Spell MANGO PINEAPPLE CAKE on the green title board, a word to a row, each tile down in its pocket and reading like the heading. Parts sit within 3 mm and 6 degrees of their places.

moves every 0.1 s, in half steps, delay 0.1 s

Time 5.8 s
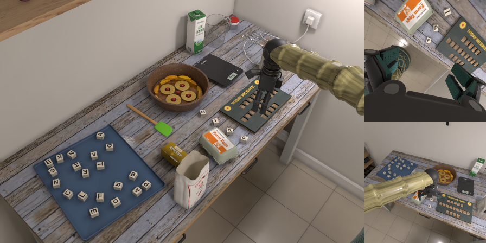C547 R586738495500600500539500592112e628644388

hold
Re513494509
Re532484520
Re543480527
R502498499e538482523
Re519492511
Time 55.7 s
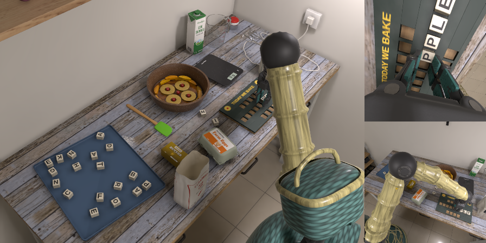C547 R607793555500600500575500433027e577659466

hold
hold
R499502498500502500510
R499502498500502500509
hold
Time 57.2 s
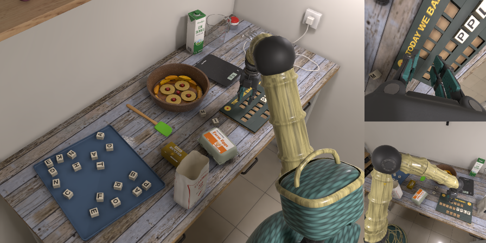C547 R579783546501600500592500461036e568653450

R396498467498462501500e479492471
R396498467501462502500e480494473
R397500469501462502500e481496474
R399500470498462501500e483498480
R405500471498462501500e486500485
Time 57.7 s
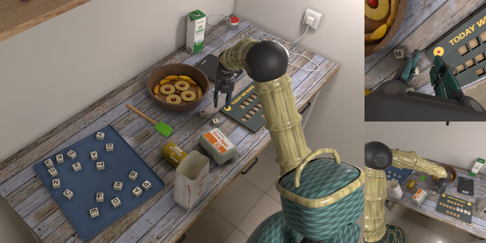C547 R550783538501600500600499497036e561652443

R423506476499464503500e493500493
R444514484501466502500e500502504
R467518490501470502500e508502512
R488518496498476501500
R499514498498484501500
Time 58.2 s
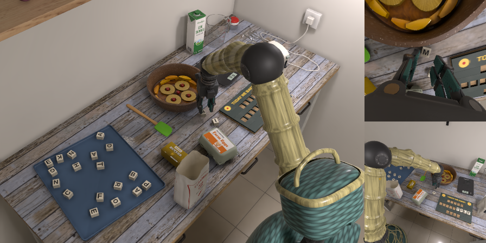C547 R537787534500600500596500527036e560653444

R500506500501492502500
R500502500
R502500499500500500500
hold
hold
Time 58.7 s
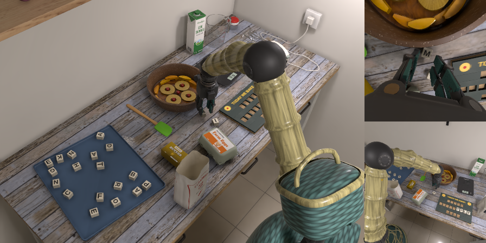C547 R537788534500600500595500530036e562653445

hold
R499510498500504500500
R501520497500506500500
R502526499500506500500
R502526499
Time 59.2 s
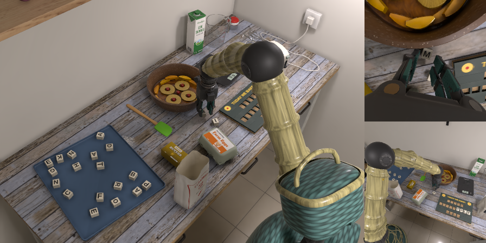C547 R537792534500600500596500527036e560655447

R499522498
R499516498
R499508498
R499504498
hold
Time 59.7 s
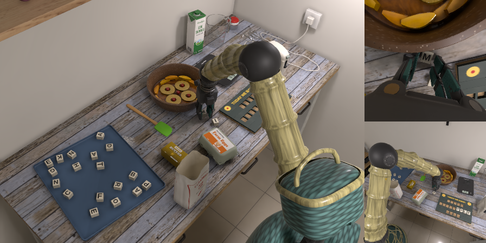C547 R537796534500600500596500527036e559656449

R500500500500500500464
hold
hold
hold
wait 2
R501476497
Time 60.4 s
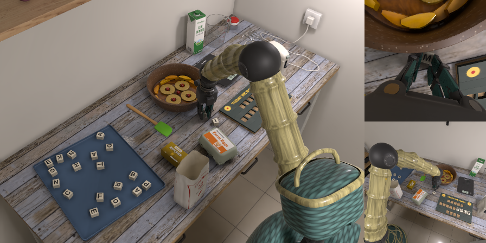C547 R537796534500600500596500527023e559656449

R504452500500498500500
R525440505500494500500
R550444511500488500500
R570460519500480500500
R581478522500474500500
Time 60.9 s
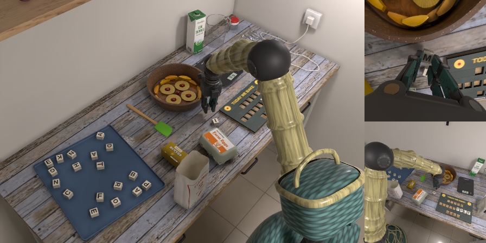C547 R545784536499600500594500533023e570650445

R583490522500472500500
R583494522499472498500
R586496523501472497500
R585498521502472499500
R587500520502472499500
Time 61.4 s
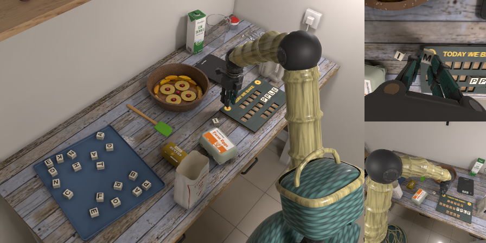C547 R568782542500600500582500557023e592647452

R582502521500474500500e549502516
R566510517500478500500e518504512
R545516511501482497500e511506514
R523516506501488497500e509506513
R508514502502492499500e504506509
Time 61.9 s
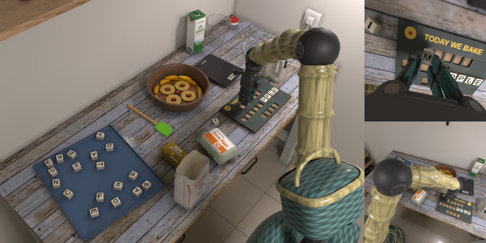C547 R586784546500600500568500573023e600649456

R500510500
hold
R499500498
hold
hold
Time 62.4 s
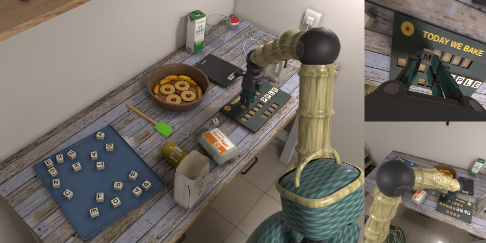C547 R586786547500600500567500575023e600649457

R499498498
R499500498
R499506498
R500514500500502500500
R501518502
R500518500
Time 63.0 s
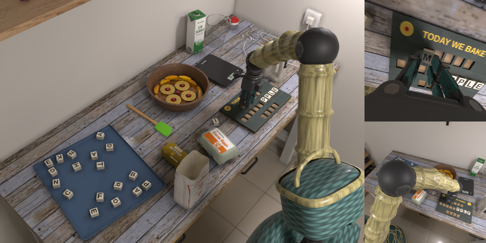C547 R586789547500600500567500574023e600650459

R501516497
R501516497
R500514500
R500512500
R500510500
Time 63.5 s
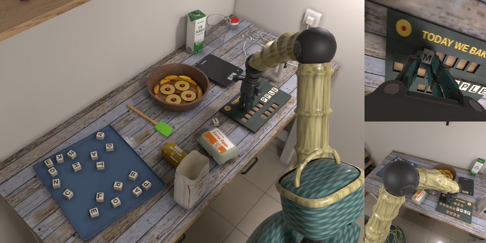C547 R586793547500600500567500574023e600652461

hold
R499502498
hold
hold
R499502498500500500513
hold
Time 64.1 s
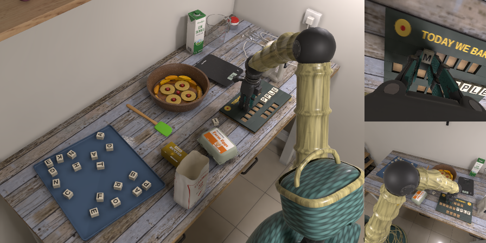C547 R586794547500600500567500574025e599652461

hold
hold
R501486497
R501464497
R489444486500496500500
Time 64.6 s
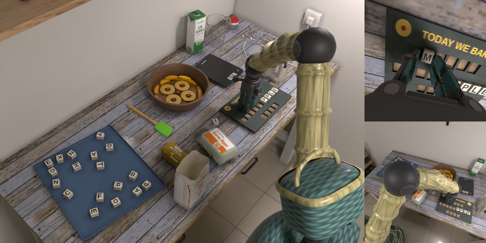C547 R586791547500600500567500574036e600651459

R470436469500490500500e490470447
R450440452500484500500e461468432
R433456434500478500500e457472430
R423472426500472500500e474476438
R424482423498470501500e484480446
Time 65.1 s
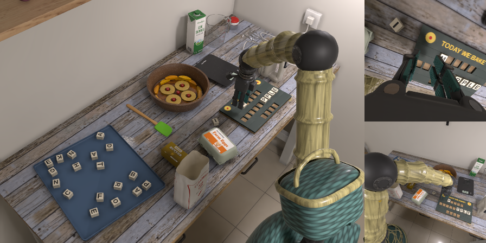C547 R572778533500600501553499585036e593643442

R424490423498472501500e488484453
R421496422500472500500
R418498422500470500500
R421498422498470501500
R421500422498472501500
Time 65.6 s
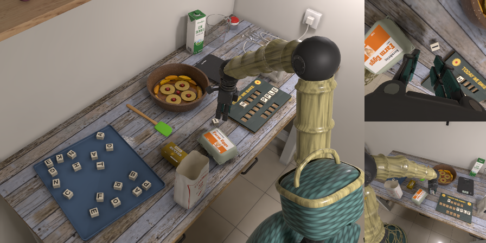C547 R551776512500600501528499596036e589639430

R421500422498472501500
R420500421498472501500
R420498421498470501500
R421498422498470501500e482496471
R421498422498472501500
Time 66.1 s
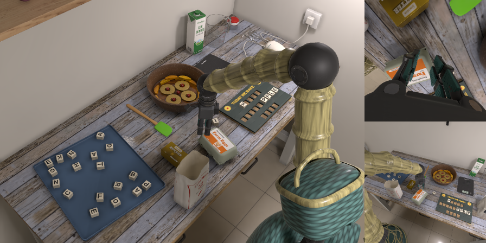C547 R529776491501600501501499600036e583637420

R418500422499472503500
R420500423499470503500
R421498422498470501500
R420498421498472501500e476504482
R418500422498472501500
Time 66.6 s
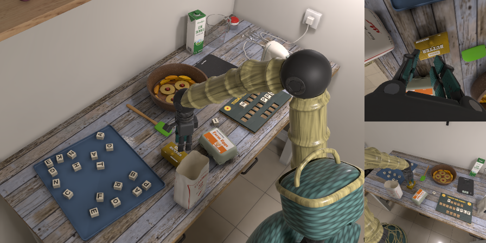C547 R508776469501600501474499597036e577638413

R421500422497472502500e481506500
R421500422497472502500e481506503
R420498423499470503500
R418500422499470503500
R420504421498472501500
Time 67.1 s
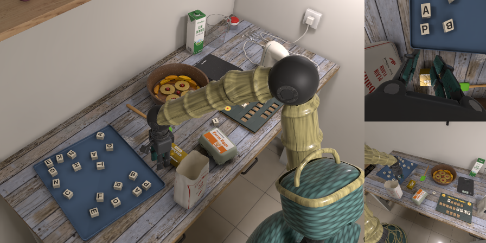C547 R486776448500600501449499586036e568640410

R425512427498472501500
R430522436498472501500
R446530449498474501500
R467538467498478501500
R483534485499484503500e474514512
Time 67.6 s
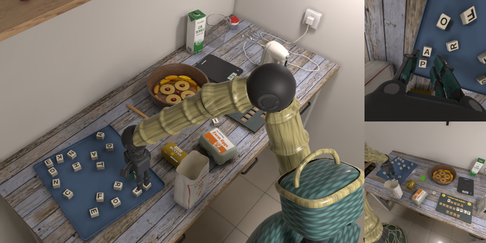C547 R470783433501600501430500571036e556645410

R494524494499490503500e485508510
R497514499e494504509
R500508500498498501500e497502507
hold
hold
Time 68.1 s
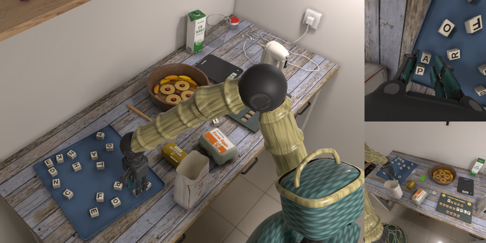C547 R469787432500600500426500567036e554646411

hold
R499512503500496500500
R499524503500492500500
R499530503500494500500
R500526500
R500522500
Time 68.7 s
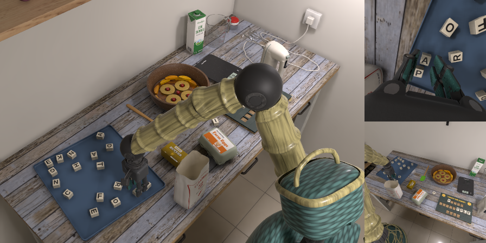C547 R469792433500600500423500564036e550648414

R500516500
R500510500
R502504499
hold
R500500500
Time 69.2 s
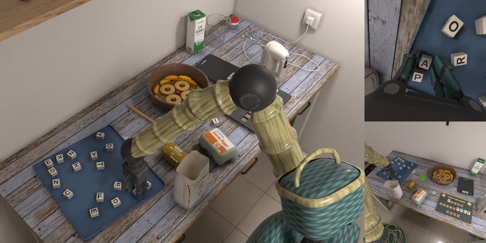C547 R470795432500600500423500564036e549649414

R500500500500500500464
hold
hold
hold
hold
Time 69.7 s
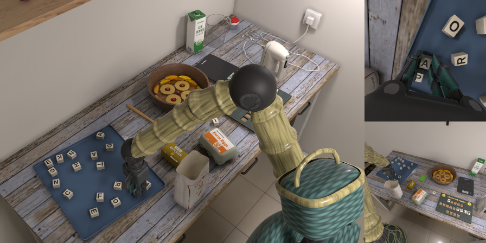C547 R469795432500600500423500564023e549649414

hold
R499476498
R501452502
R516432511500504500500
R532426524500512500500
R552436540500518500500
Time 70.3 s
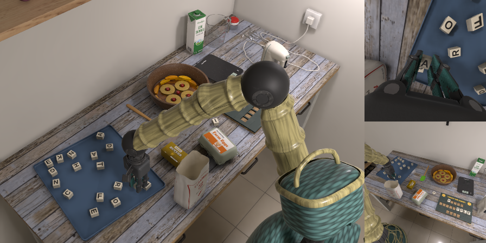C547 R473782435499600500426499568023e560644413

R570454553499522498500e567472493
R580468561499526498500e563476495
R583478563501526497500
R584486564502526499500
R584494564502526499500
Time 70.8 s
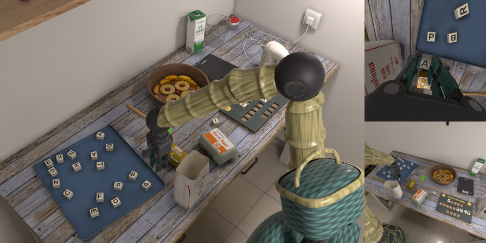C547 R494774451499600500444500583023e578637414

R586498563501526497500
R582498561501526497500
R570500553502522499500e518494484
R556500542502516499500e476496441
R547500536502514499500e457500430
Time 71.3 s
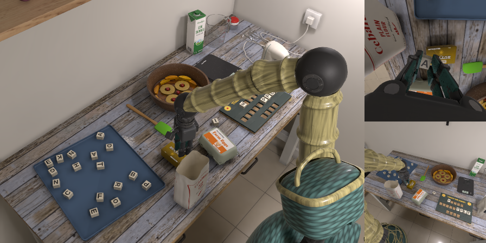C547 R515773466499600499462500593023e585635410

R553500542503518498500e467502450
R572502556501522497500e479502471
R583500566500524500500e489502490
R583500566502526499500
R583500563501526497500
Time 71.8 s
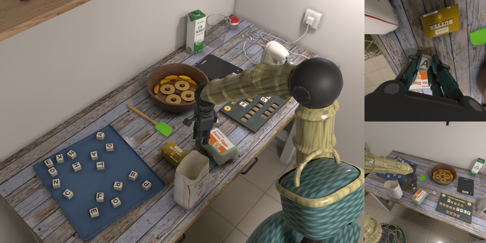C547 R534773481499600499482500598023e582635405

R583500563501526497500
R586500566502526499500e511502524
R587500565502526499500e504504524
R586500563501526497500e474508519
R584502564501526497500e441516512
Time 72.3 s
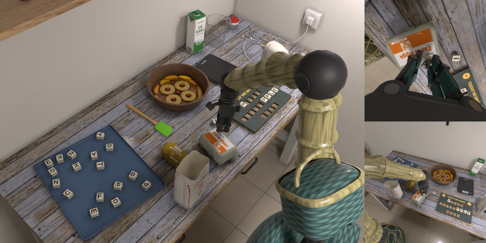C547 R557773498499600499507501600023e584636413

R583502566502526496500e423522514
R583500566502526496500e424526526
R586498566502526499500e455522541
R586500566502526499500
R586502566501526497500
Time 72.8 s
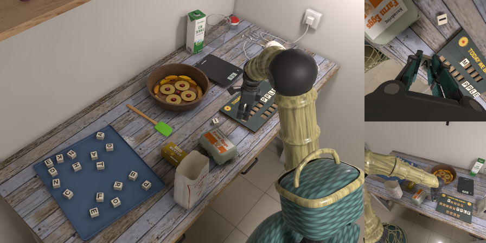C547 R580773516499600500531501595023e573641422

R584502564501526497500e513514565
R583504566501524497500e513516565
R584508564502526499500e518518569
R581518562502526499500e518522572
R574530555502526499500e516526573
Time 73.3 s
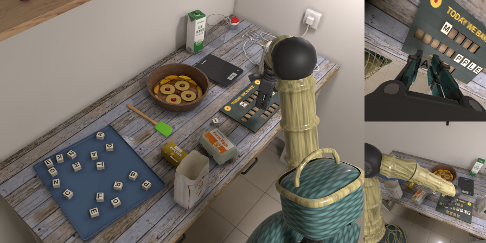C547 R603775533499600500553501585023e578645441

R556538542501524497500e510528563
R533544526501520497500e504526550
R515538512502514499500e497518533
R504524502502508499500
R500514500500504500500
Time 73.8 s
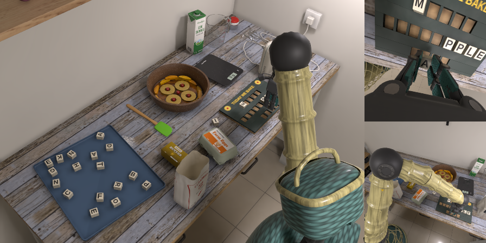C547 R612785540500600500566500575023e580651453

R499506498500502500500
R499502498
hold
hold
hold
